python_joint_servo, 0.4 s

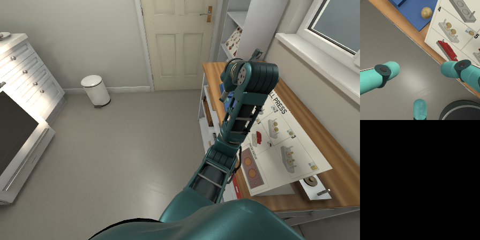R joints 77 53 114 30 -103 153, 265 -516 336, 17 -49 -85, -81 42 -41, 58, tips 0 -37 153, 32 19 152, -32 19 153. Torso joints 575. Base. Head -45 49. Camera 84 -55 688, 47 -47 -75, -70 -71 0
arm.servo_j([1.338, 0.933, 1.998, 0.525, -1.794, 2.664])
arm.gripper.move(0.058)
arm.move_thumb(0.000, -0.037, 0.153)
arm.move_index(0.032, 0.019, 0.152)
arm.move_middle(-0.032, 0.019, 0.153)
torso.move(0.575)
base.move(0.000, 0.000, 0.000)
head.move(-0.782, 0.849)

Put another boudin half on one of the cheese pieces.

arm.servo_j([1.337, 0.933, 1.994, 0.524, -1.791, 2.662])
arm.move_thumb(0.000, -0.038, 0.152)
arm.move_index(0.033, 0.019, 0.152)
base.move(0.119, -0.010, -0.167)
head.move(-0.780, 0.850)
